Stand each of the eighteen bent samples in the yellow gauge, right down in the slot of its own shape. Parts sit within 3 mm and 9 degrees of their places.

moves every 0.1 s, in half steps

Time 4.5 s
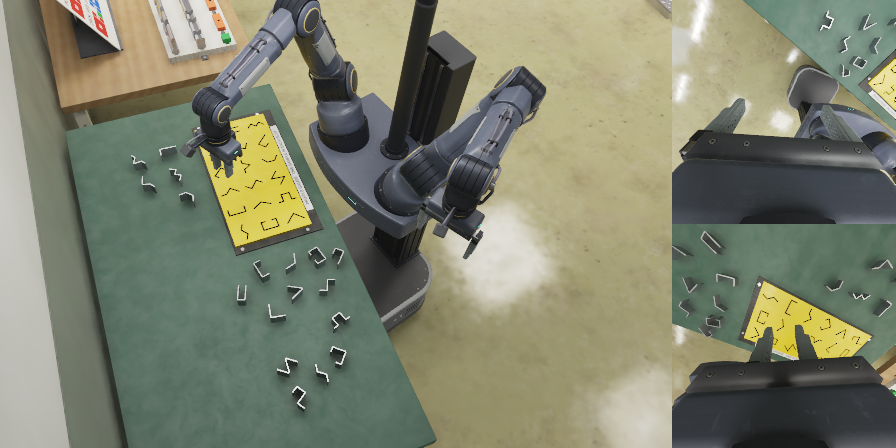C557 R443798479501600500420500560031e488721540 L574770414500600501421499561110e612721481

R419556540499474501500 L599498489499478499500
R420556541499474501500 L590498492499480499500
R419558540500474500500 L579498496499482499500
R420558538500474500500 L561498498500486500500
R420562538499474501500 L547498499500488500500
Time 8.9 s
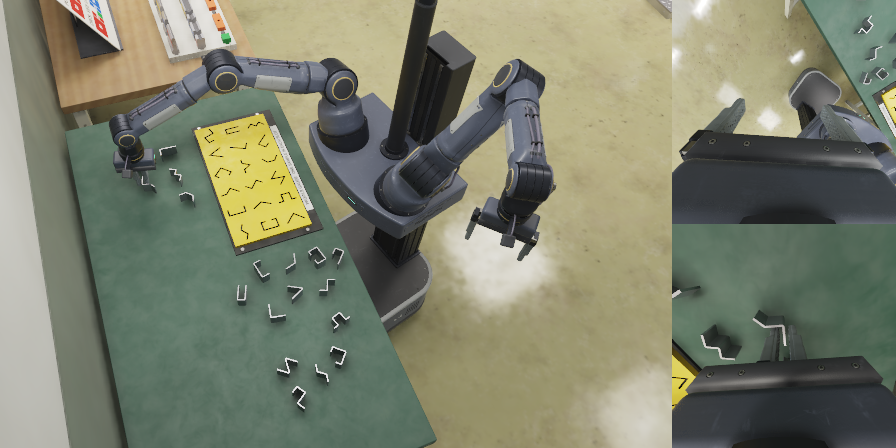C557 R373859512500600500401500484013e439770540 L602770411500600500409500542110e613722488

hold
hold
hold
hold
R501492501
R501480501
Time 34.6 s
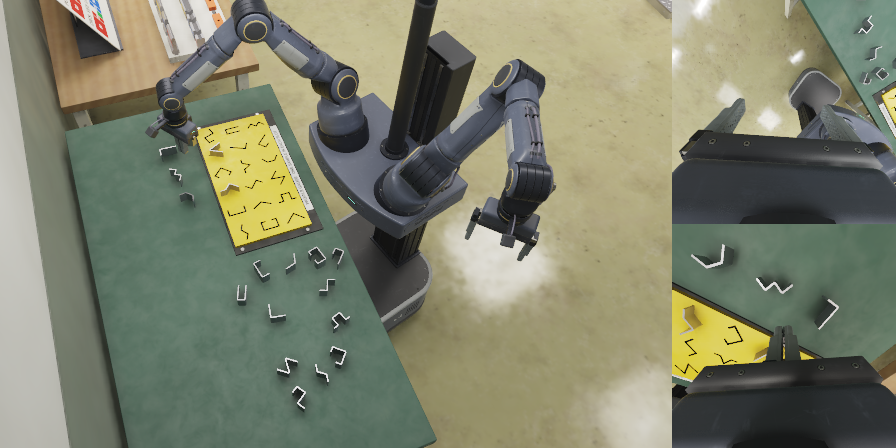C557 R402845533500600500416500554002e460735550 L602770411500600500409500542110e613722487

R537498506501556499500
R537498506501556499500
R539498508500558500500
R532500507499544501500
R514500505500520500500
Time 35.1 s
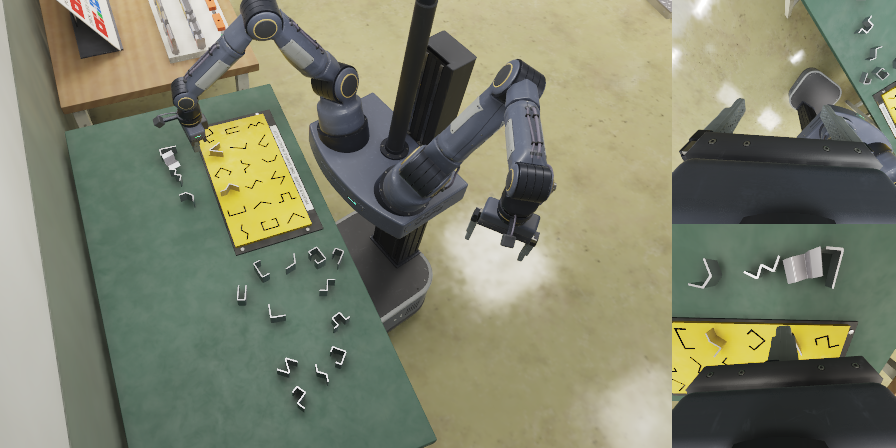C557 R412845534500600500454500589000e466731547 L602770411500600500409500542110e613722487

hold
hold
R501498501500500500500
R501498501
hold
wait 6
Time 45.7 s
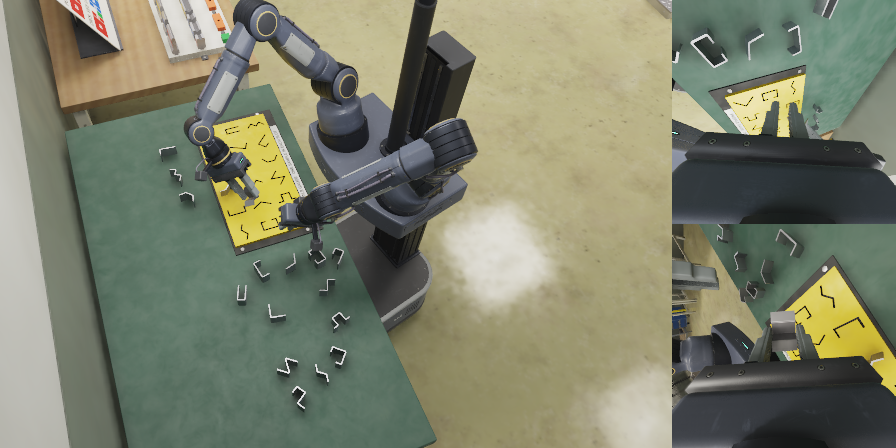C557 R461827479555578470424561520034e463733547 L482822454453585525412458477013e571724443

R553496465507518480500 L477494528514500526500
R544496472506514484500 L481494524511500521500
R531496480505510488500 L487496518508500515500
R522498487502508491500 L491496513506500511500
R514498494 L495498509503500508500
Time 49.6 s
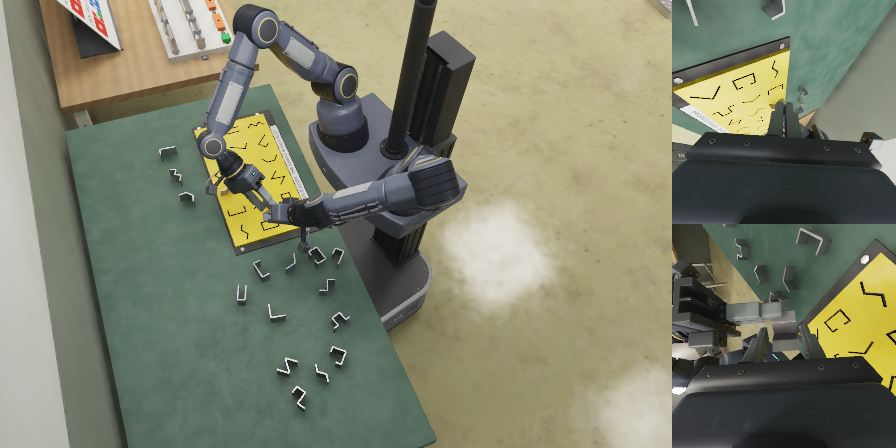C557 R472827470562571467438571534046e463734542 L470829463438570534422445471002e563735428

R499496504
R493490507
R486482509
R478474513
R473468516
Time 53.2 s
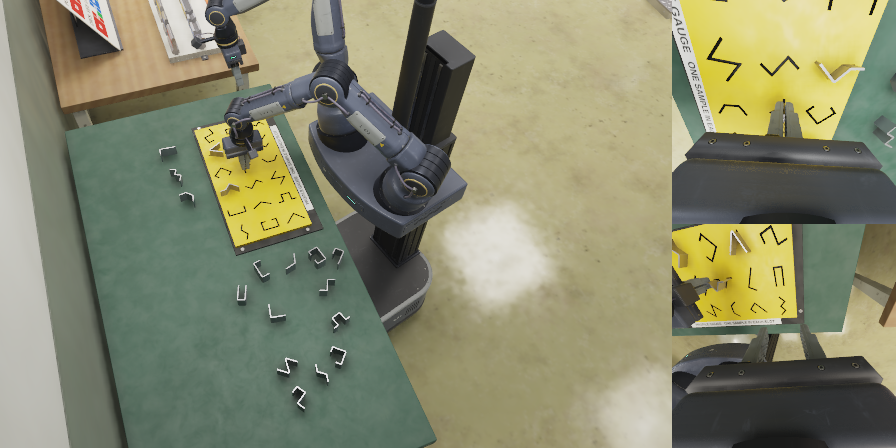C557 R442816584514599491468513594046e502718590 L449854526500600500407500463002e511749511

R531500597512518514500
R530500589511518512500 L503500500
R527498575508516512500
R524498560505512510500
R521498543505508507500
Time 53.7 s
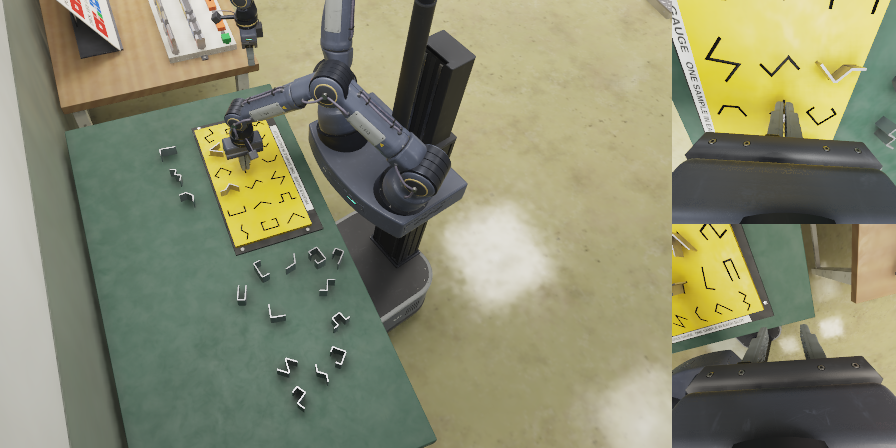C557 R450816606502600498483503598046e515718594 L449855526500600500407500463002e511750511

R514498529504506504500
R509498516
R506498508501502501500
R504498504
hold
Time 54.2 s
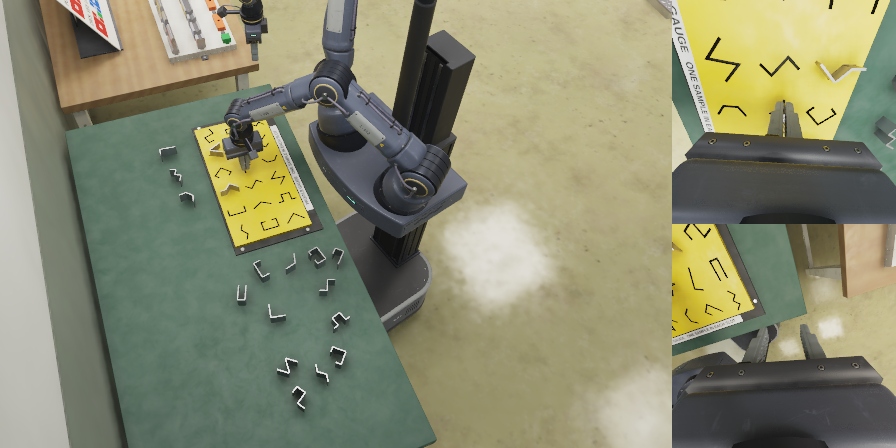C557 R452816611500600500486500599046e518718594 L449855526500600500407500463002e511750511

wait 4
R503498497 L504498498
hold
hold
L501498499
hold
hold
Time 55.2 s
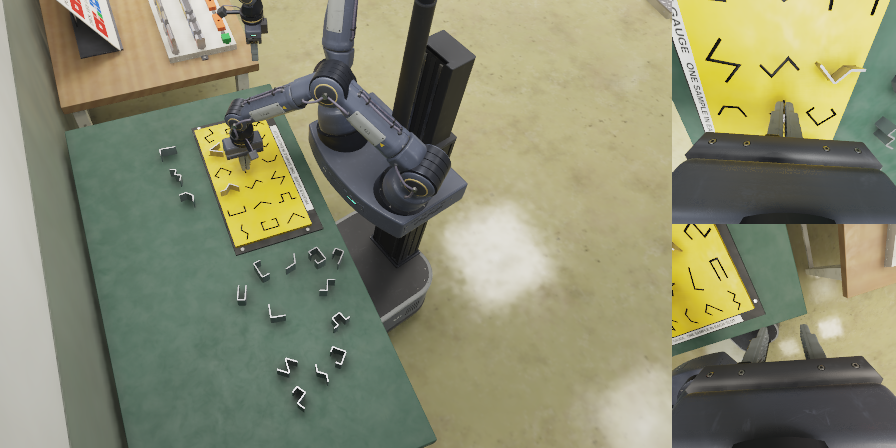C557 R452816611500600500486500599046e518718594 L449854526500600500407500463002e511749511

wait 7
L503502497501498499500
L503506497
L504508498500500500500
L503508500
L503508500
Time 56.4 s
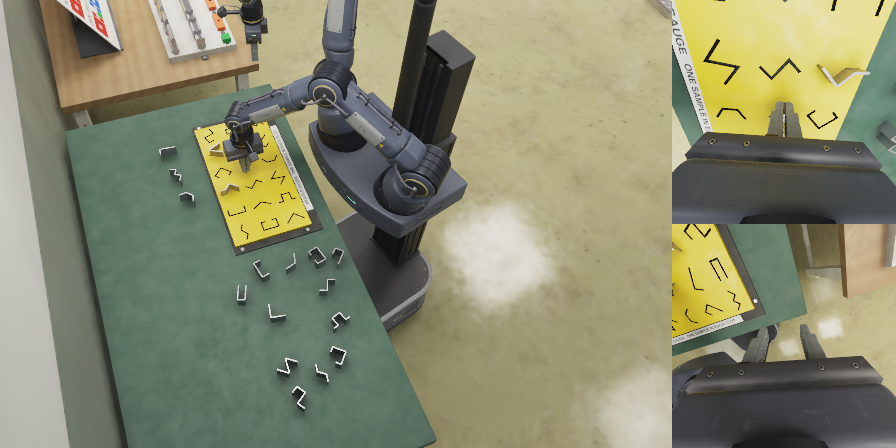C557 R452816611500600500486500599046e518718594 L449856526500600500407500462002e510751511

L501508499
L501510499
L503508500
hold
hold
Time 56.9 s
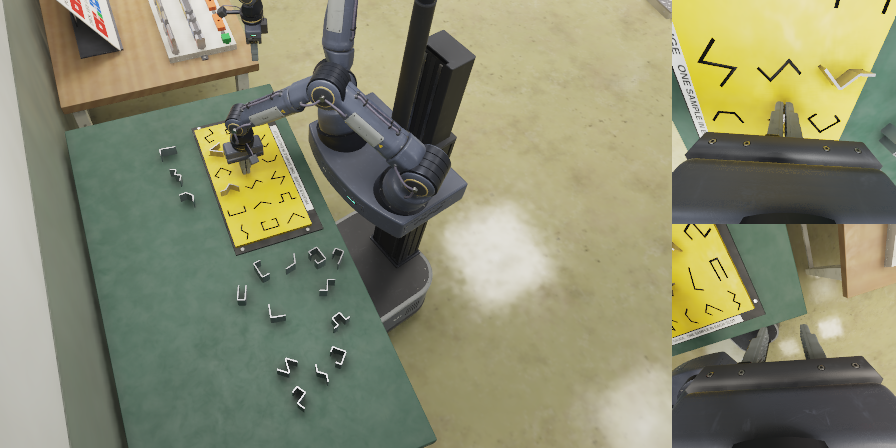C557 R452816611500600500486500599046e518718594 L449859526500600500407500462002e509752511

hold
L501498499500500500511
hold
hold
L503498500
hold
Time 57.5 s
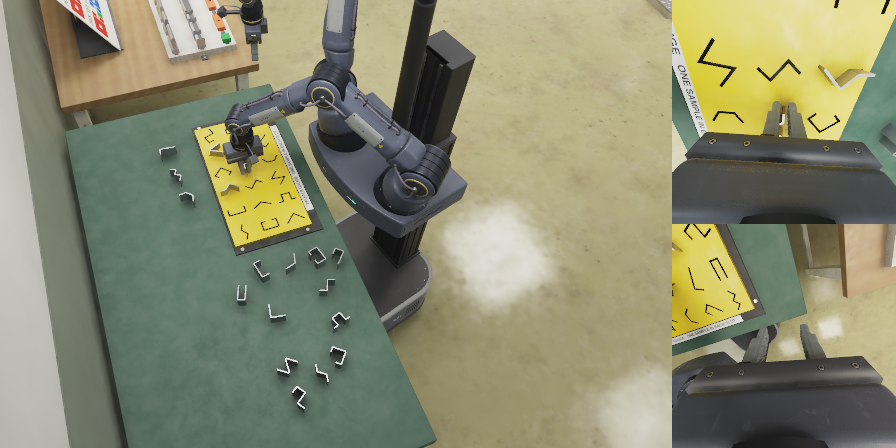C557 R452816611500600500486500599046e518718594 L449859525500600500407500462013e509752511

hold
L503498500
L503490500
L504480498
L508466497
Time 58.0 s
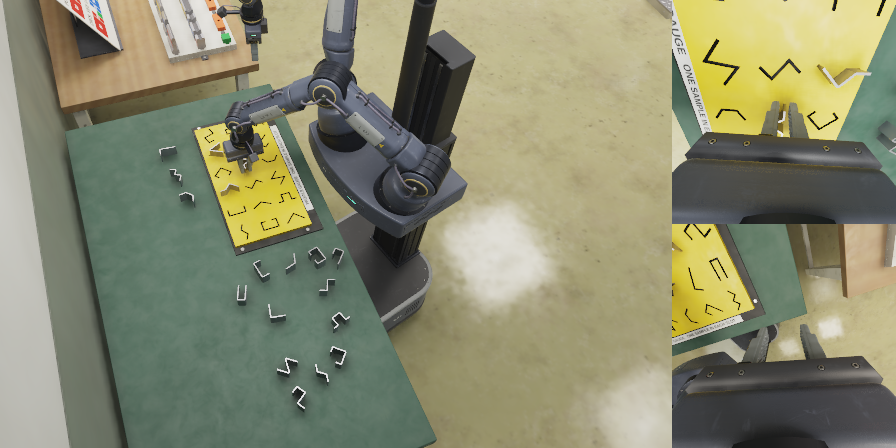C557 R452816611500600500486500599046e518718594 L449856525500600500407500462013e510751511

L518452495
L536440490
L554434484
L570430479e561430474
L580434477
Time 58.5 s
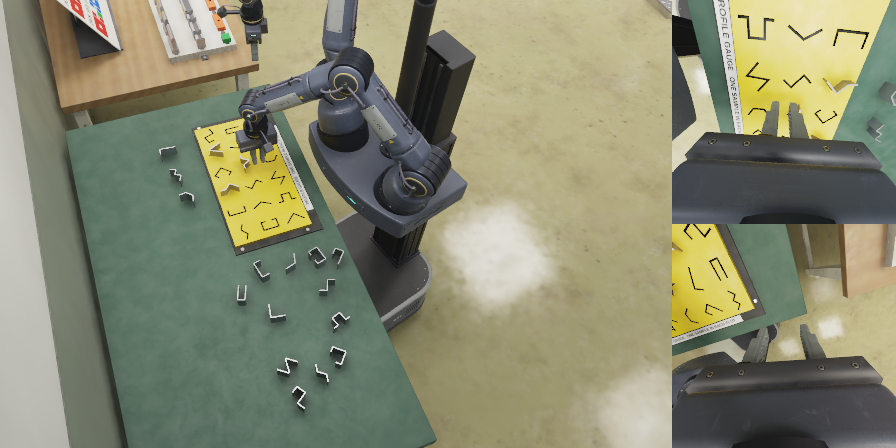C557 R452816611500600500486500599046e518718594 L460841522500600500407500462013e522736507

L581442476
L575454476
R503498500 L564468480
L552482484
L538492488
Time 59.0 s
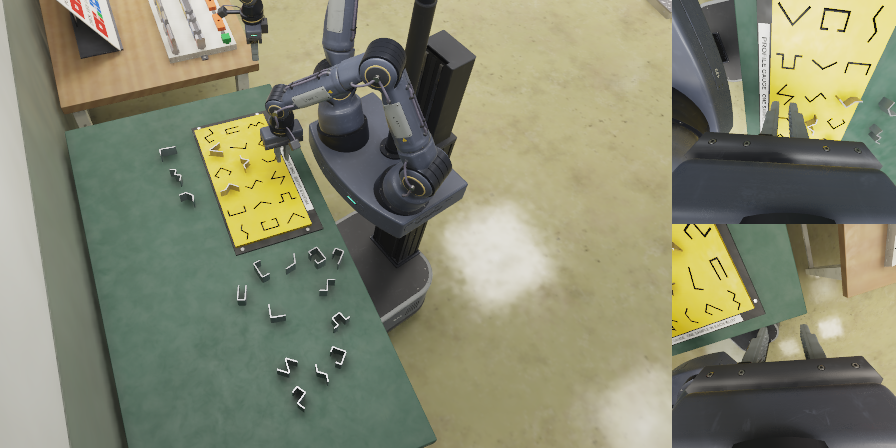C557 R452816611500600500486500599046e518718594 L479830516500600500407500462013e538723500

L526498491
L518500495
L511500497
hold
hold
hold
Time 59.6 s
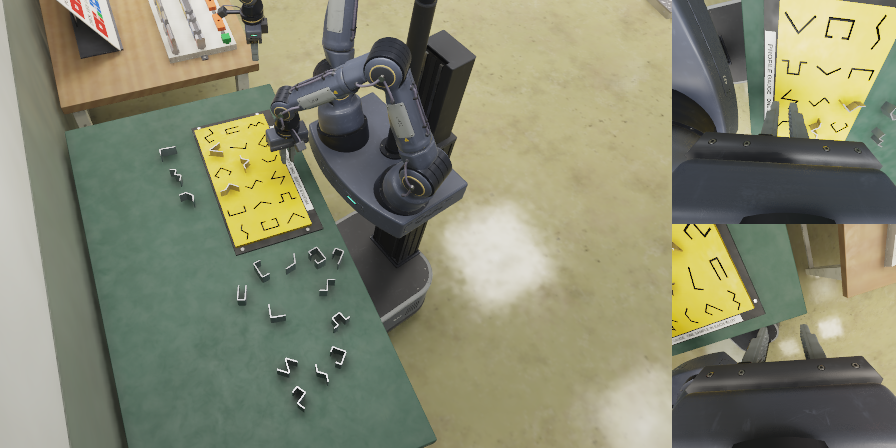C557 R452816611500600500486500599046e518718594 L482830515500600500407500462013e541721499

R500500494500500500467 L503498494
R495502488 L503498484500502500500
R484506473500502500500 L504500463500504500500
R473512455 L504500439500508500500
R461516436500504500500 L507500415500510500500
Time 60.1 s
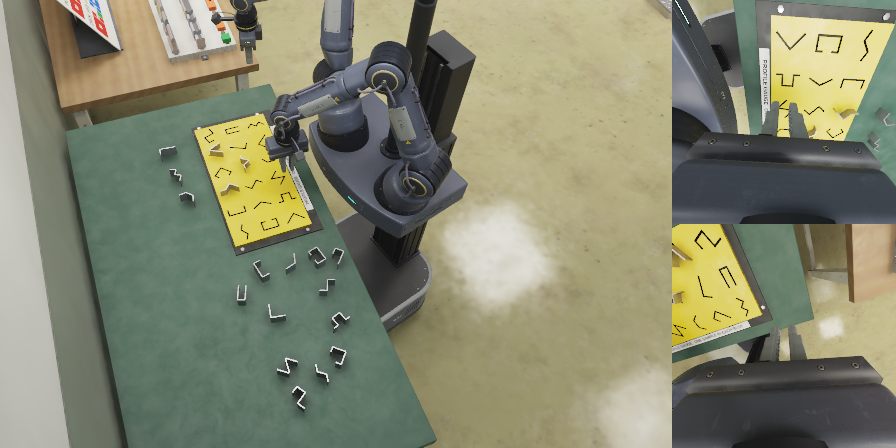C557 R447818603500600500487500599013e513718593 L482830505500600500406500467013e541721495

R453518423500506500500 L512498400500512500500
R449522416 L514498394500514500500
R444526412499504501500 L518500390500514500500
R446528414499506501500 L522500391500514500500
R446530417500506503500 L527498395500514500500
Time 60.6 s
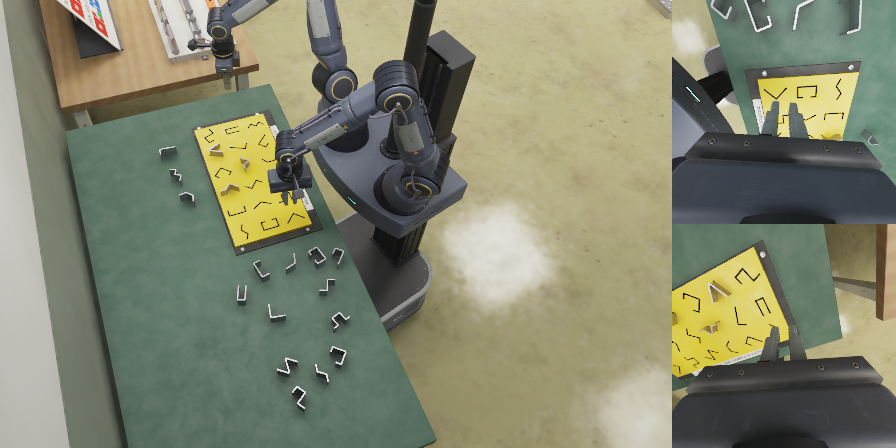C557 R431826581501600500492500600013e495718587 L486830475500600501402500479013e544719478

R446532417500504503500 L533498398499512501500
R447532415500504500500 L537498399497512500500
R446532414500506500500 L544498400499514499500
R447532415499506501500e434526436 L549500404500514500500
R447532415499504501500 L557500406500512500500
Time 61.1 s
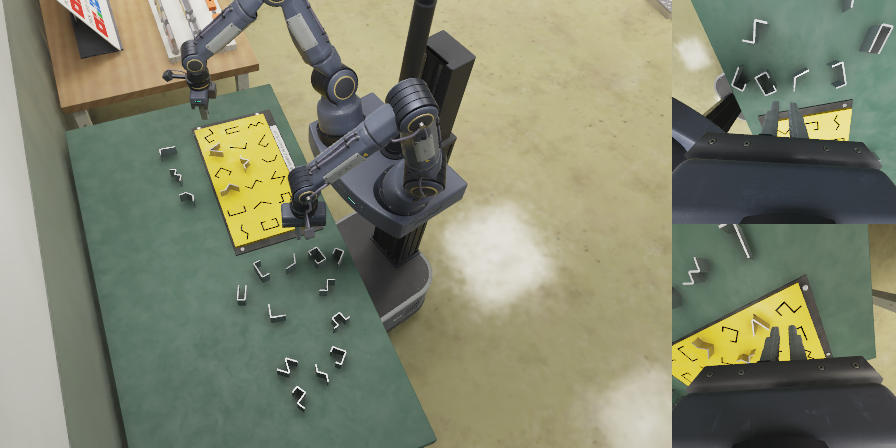C557 R417834560501600500497500600013e474724572 L496830450500600500400500491013e552718465

R447530415499504501500 L563498409500512500500
R446530417499504501500 L569498417499514499500
R447528418499504501500 L575500425499514499500
R449524422499504501500 L581500430500514500500
R454520429500504503500 L587498433499512501500
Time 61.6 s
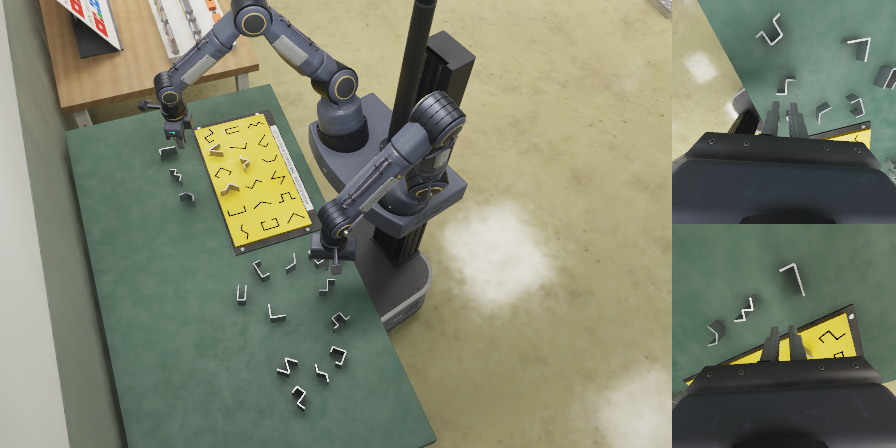C557 R400843535500600500501500600013e459734555 L517830425500600501400500505013e565718456

R461518438499504501500 L595498442497512500500
R470516452500504500500 L597498452499514499500
R478518467 L600498461501514499500
R485522475 L604500465501514499500
R491524486 L605500473499514499500
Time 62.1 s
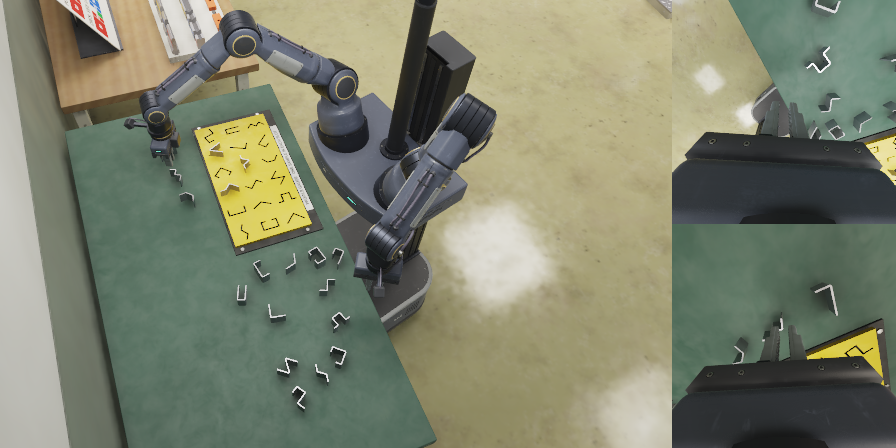C557 R393849524501600501503499600013e452744546 L544830413500600501402500518013e580718455

R495524493 L605498479499512499500
R499516499 L610498486500512500500
R500508500 L609500490500514500500
L610500497499514499500
R501500501 L609498501499514499500
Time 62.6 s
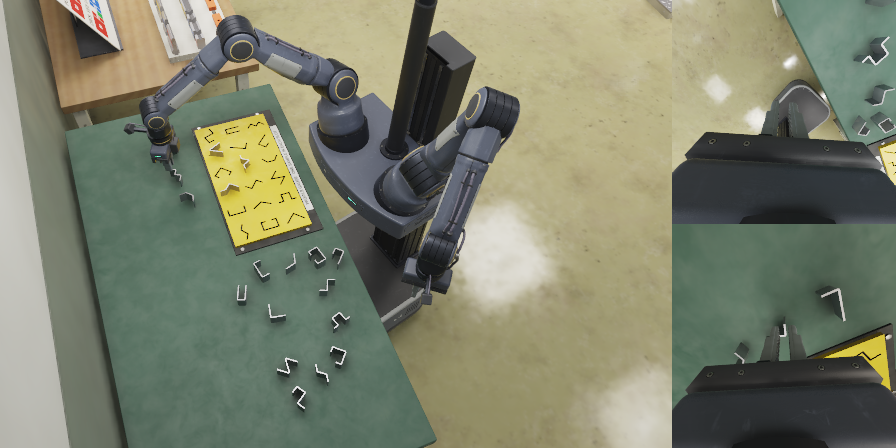C557 R392853523500600500503500600013e450746545 L574830409500600500405500530013e594718462

L606498504500514500500
L597498506501512499500
L588500507500510497500
L574500507499508499500
L553498507500506500500
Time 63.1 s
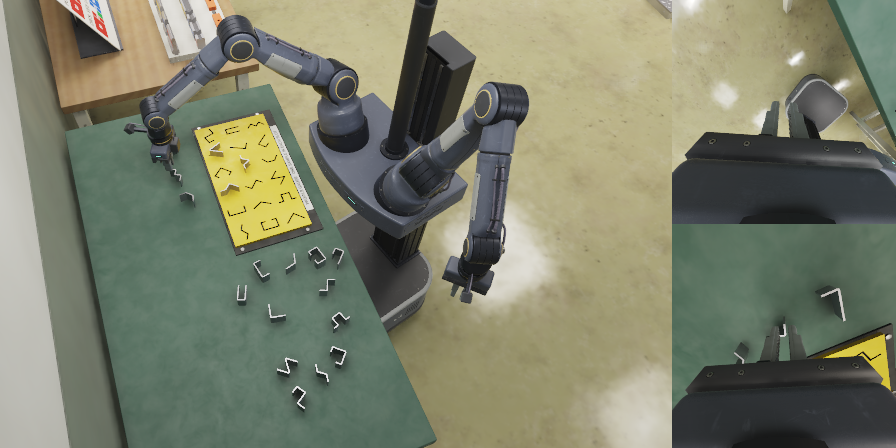C557 R392853523500600500503500600013e450746545 L597830410500600500408500539013e599718468

L537498506500506500500
L523500504
L514500502
hold
hold
hold
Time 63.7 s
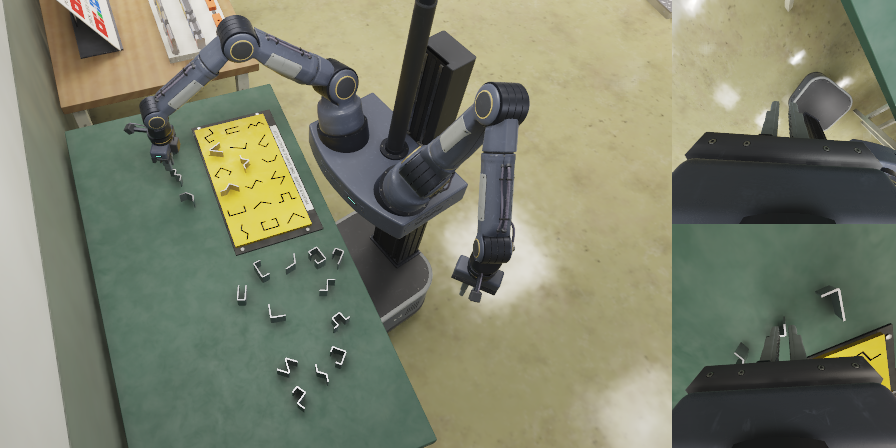C557 R392853523500600500503500600013e450746545 L601830411500600500409500541013e600718468

hold
hold
R500500506 L502500504
hold
R500498503
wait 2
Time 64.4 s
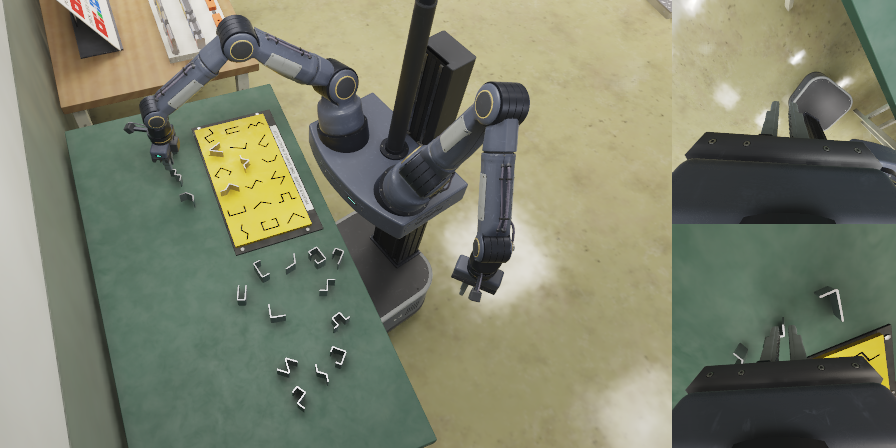C557 R392853523500600500503500600013e450746545 L601830411500600500409500541013e600718468

R501508501
R501518501
R501526501
R501528501
R501522501
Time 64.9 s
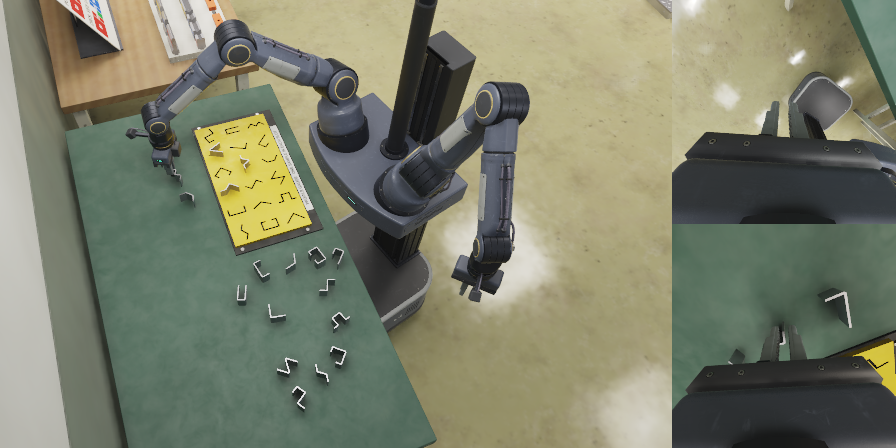C557 R392859523500600500503500600013e449749544 L601830411500600500409500541013e600718468

R501514501
R501508501
hold
hold
R500498503499500501488
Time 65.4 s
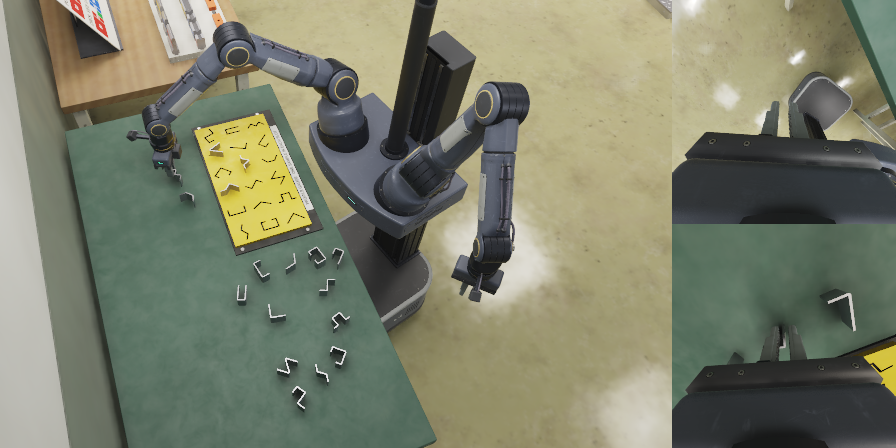C557 R392860523500600500503500600013e448751544 L601830411500600500409500541013e600718468

hold
hold
hold
hold
R501498501
R501496501
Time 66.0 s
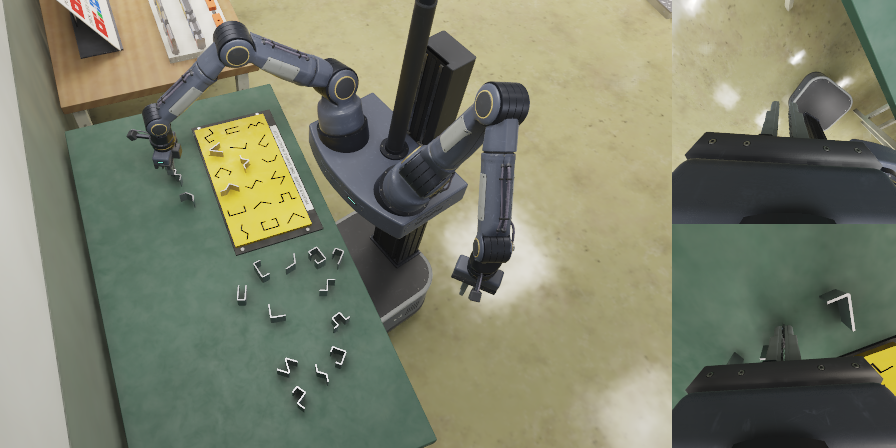C557 R392860523500600500503500600002e448750544 L601830411500600500409500541013e600718468

R501486501
R501474501
R503458503
R506444505500498500500
R516442515500490500500
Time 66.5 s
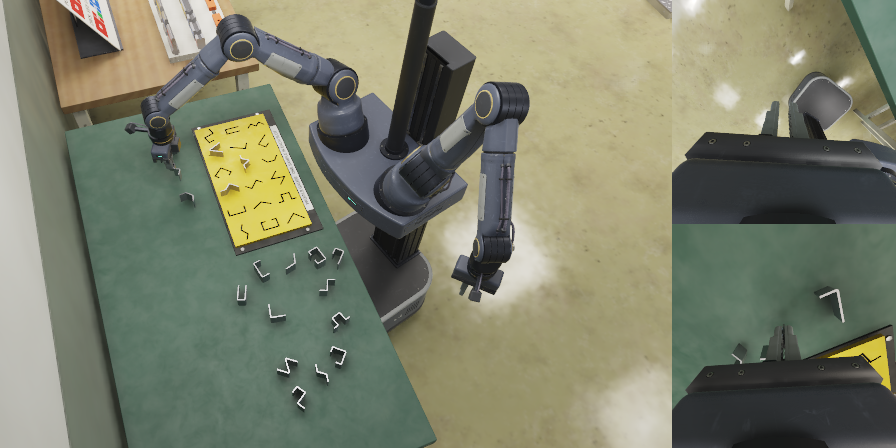C557 R392853524500600500503500600002e451745546 L601830411500600500409500541013e600718468

R530452527501482499500
R542468540501474499500
R551486548500468500500
R558496555499464499500
R560498556499464499500
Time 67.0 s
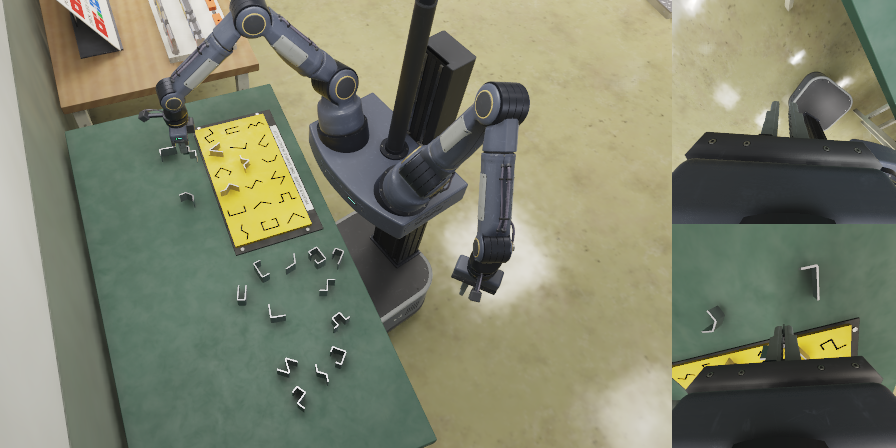C557 R403845533499600500480500598002e459734556 L601830411500600500409500541013e600718468

R558498555500464500500
R558498555501464499500
R560498556501462499500
R560498556500462500500
R560498556500464500500
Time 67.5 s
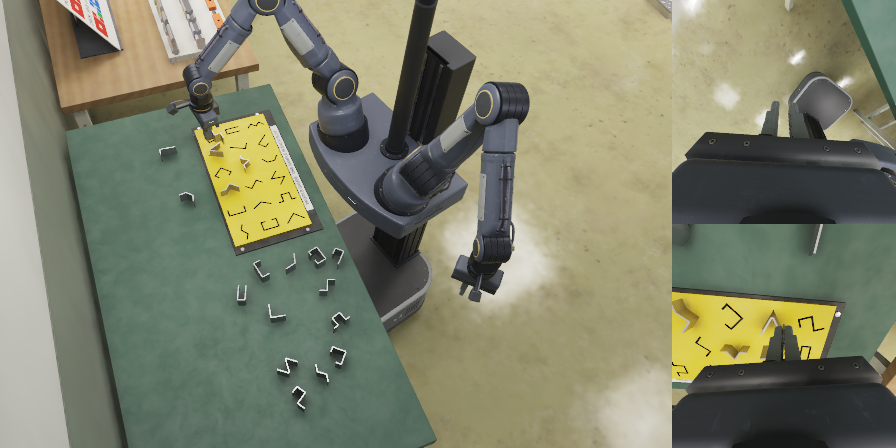C557 R420845549500600500444500583002e468727569 L601830411500600500409500541013e600718468

R560500556500464500500
R560500556500464500500
R558498555501464499500
R557498554501464499500
R555500552500466500500
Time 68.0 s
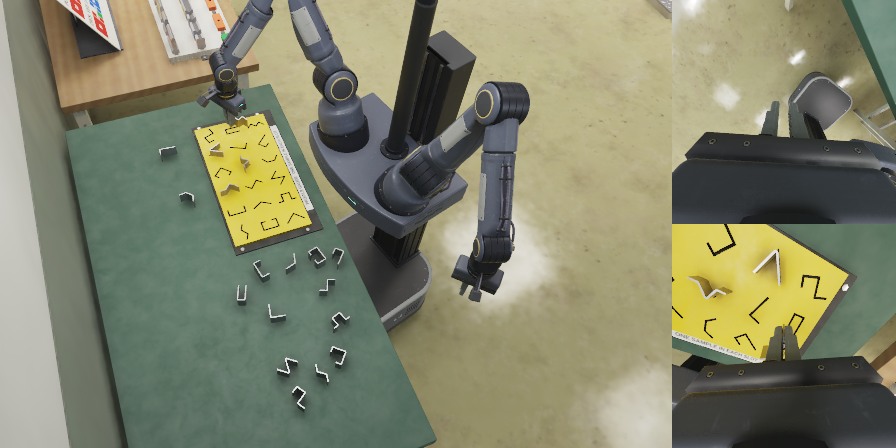C557 R435845562500600500421500562002e479722580 L601830411500600500409500541013e600718468

R548502546500470500500
R537506536501476499500
R527518527501484499500
R519528517500488500500
R513534512500492500500
